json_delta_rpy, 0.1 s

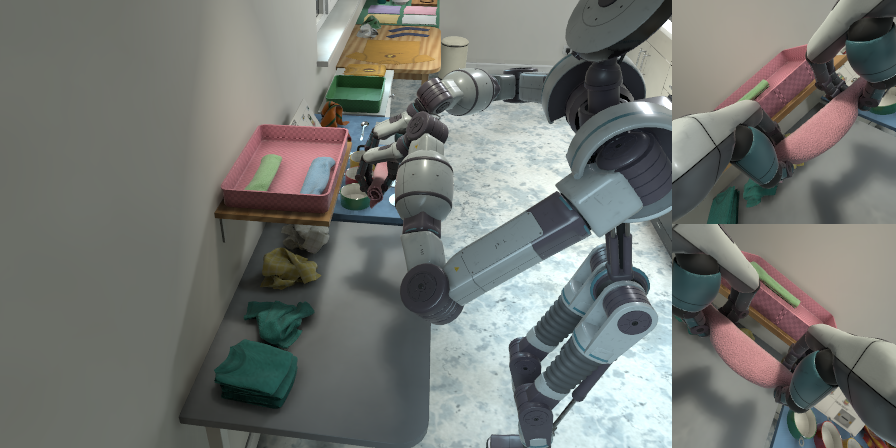R 558 -299 1064, 12 -1 -99, 99 10 12, 18, tips 22 39 152, 30 77 154, 6 78 154. L 569 -140 1060, 12 0 -99, -96 24 -12, 9, tips 22 -40 152, 30 -70 154, 6 -70 154. Base. Camera 456 1285 1892, 13 -82 -56, -99 -15 -1

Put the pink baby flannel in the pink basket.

{"right": {"position": {"x": 3.7, "y": 4.5, "z": 14.0}, "rotation": {"roll": 0.0, "pitch": -0.1, "yaw": 0.6}, "grip": 0.03}, "left": {"position": {"x": 2.5, "y": 3.9, "z": 15.1}, "rotation": {"roll": -0.3, "pitch": -0.1, "yaw": 0.7}, "grip": 0.00}}
